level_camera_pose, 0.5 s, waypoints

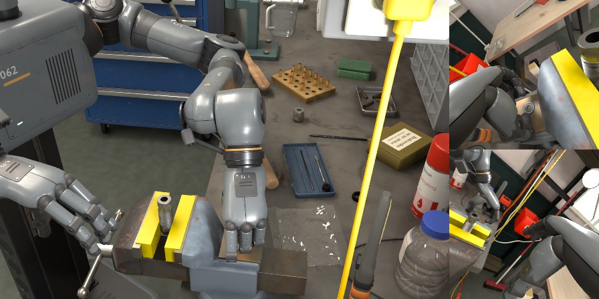R -211 483 457, 32 94 -11, 89 -34 -32, 96, tips 17 -13 122, 29 106 123, 6 107 125, -18 107 121. L 16 600 533, -1 100 1, -9 -1 100, 19, tips 17 -22 107, 26 -71 109, 6 -44 74, -13 -40 67. Camera 728, 0 60 80, 100 0 0
R447621364532594489589466468096t500500500i500500500m500500500r500500500 L504650383499600501491499600019t500500500i500500500m500500500r500500500

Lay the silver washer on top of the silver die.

L504654383499600501491499600019r500500499
